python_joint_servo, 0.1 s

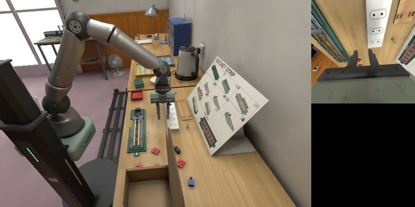R joints 65 28 -15 101 -18 54 -76, 71 -510 76, -37 -5 -93, 14 -99 0, 32. Torso joints 367. Base. Camera -508 -584 575, 80 15 -58, 14 -99 -6
arm.servo_j([1.142, 0.486, -0.267, 1.769, -0.315, 0.949, -1.327])
arm.gripper.move(0.032)
torso.move(0.367)
base.move(0.000, 0.000, 0.000)

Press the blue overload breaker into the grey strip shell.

arm.servo_j([1.156, 0.574, -0.324, 1.666, -0.393, 0.974, -1.318])
